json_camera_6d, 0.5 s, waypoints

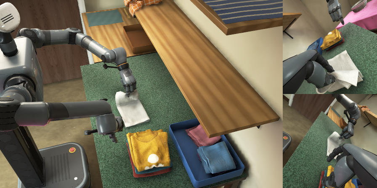R -116 186 1185, 15 72 68, 2 -69 73, 28, tips 17 16 124, 26 77 125, 6 44 75, -13 41 66. L -71 -3 1441, 9 81 58, -49 -48 73, 0, tips 16 -36 124, 24 -54 126, 6 -45 63, -14 -43 57. Base. Camera 1070, -2 -73 -68
{"right": {"position": [-0.116, 0.186, 1.185], "rotation": [-0.989, 0.092, 0.119, 0.024, -0.688, 0.725], "gripper": 0.028, "thumb": [0.017, 0.016, 0.124], "index": [0.026, 0.077, 0.125], "middle": [0.006, 0.044, 0.075], "ring": [-0.013, 0.041, 0.066]}, "left": {"position": [-0.071, -0.003, 1.441], "rotation": [-0.870, 0.346, -0.352, -0.486, -0.477, 0.732], "gripper": 0.000, "thumb": [0.016, -0.036, 0.124], "index": [0.024, -0.054, 0.126], "middle": [0.006, -0.045, 0.063], "ring": [-0.014, -0.043, 0.057]}, "base": [0.000, 0.000, 0.000]}

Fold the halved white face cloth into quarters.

{"right": {"position": [-0.115, 0.185, 1.185], "rotation": [-0.989, 0.089, 0.116, 0.023, -0.687, 0.726], "gripper": 0.028, "thumb": [0.017, 0.016, 0.124], "index": [0.026, 0.077, 0.125], "middle": [0.006, 0.043, 0.074], "ring": [-0.013, 0.041, 0.066]}, "left": {"position": [-0.065, -0.001, 1.426], "rotation": [-0.870, 0.349, -0.348, -0.485, -0.477, 0.733], "gripper": 0.000, "thumb": [0.018, -0.054, 0.118], "index": [0.022, -0.034, 0.117], "middle": [0.006, -0.045, 0.063], "ring": [-0.013, -0.043, 0.057]}, "base": [0.000, 0.000, 0.000]}
